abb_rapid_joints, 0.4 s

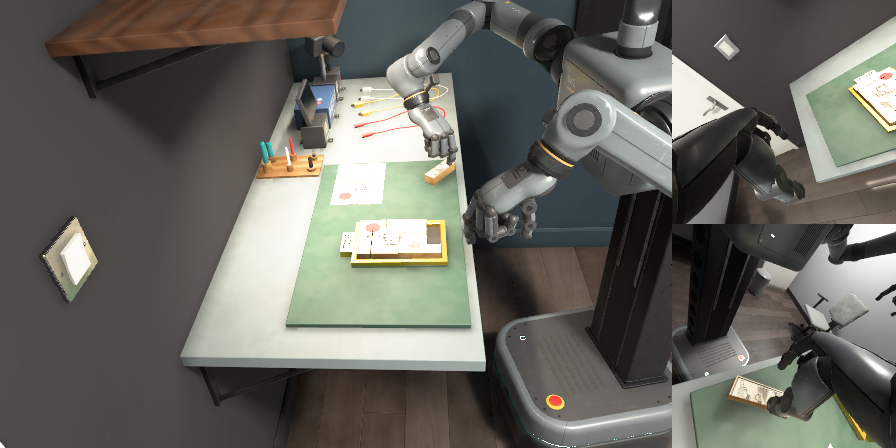R joints 47 93 -44 130 131 -71 -71, 384 -196 82, 0 1 -100, -41 91 1, 27, tips 17 17 124, 26 76 125, 6 44 75, -13 40 66. L joints 162 139 -138 144 78 -88 39, 429 338 250, -1 0 -100, -100 0 1, 46, tips 17 -4 124, 27 -89 125, 6 -43 75, -13 -40 66. Torso joints 564. Camera 701 1010 827, -2 -80 -60, -99 12 -12
T_ROB_R: MoveAbsJ [47.0,92.7,-43.8,130.2,131.4,-71.0,-70.7], vmax, fine, tool0;
T_ROB_R: g_MoveTo 26.6;
T_ROB_R: Set_thumb [17.0,16.7,123.8];
T_ROB_R: Set_index [26.2,75.9,125.4];
T_ROB_R: Set_middle [5.6,43.6,75.0];
T_ROB_R: Set_ring [-13.1,40.4,66.4];
T_ROB_L: MoveAbsJ [162.3,139.3,-137.7,143.5,77.9,-87.8,38.8], vmax, fine, tool0;
T_ROB_L: g_MoveTo 45.6;
T_ROB_L: Set_thumb [16.5,-4.0,123.7];
T_ROB_L: Set_index [27.4,-88.7,125.1];
T_ROB_L: Set_middle [5.6,-43.5,74.9];
T_ROB_L: Set_ring [-13.1,-40.2,66.3];
Set_torso [564.1];

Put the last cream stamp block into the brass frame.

T_ROB_R: MoveAbsJ [45.2,93.1,-44.5,129.7,130.7,-71.8,-74.3], vmax, fine, tool0;
T_ROB_R: Set_thumb [17.1,16.7,123.8];
T_ROB_R: Set_index [26.1,75.8,125.4];
T_ROB_R: Set_middle [5.6,43.4,74.4];
T_ROB_R: Set_ring [-13.2,40.4,66.5];
T_ROB_L: MoveAbsJ [162.3,139.3,-137.7,143.6,77.9,-87.8,38.9], vmax, fine, tool0;
T_ROB_L: g_MoveTo 45.9;
T_ROB_L: Set_thumb [16.6,-4.1,123.7];
T_ROB_L: Set_index [26.8,-89.0,125.1];
T_ROB_L: Set_middle [5.6,-44.0,74.3];
T_ROB_L: Set_ring [-13.3,-40.7,65.8];
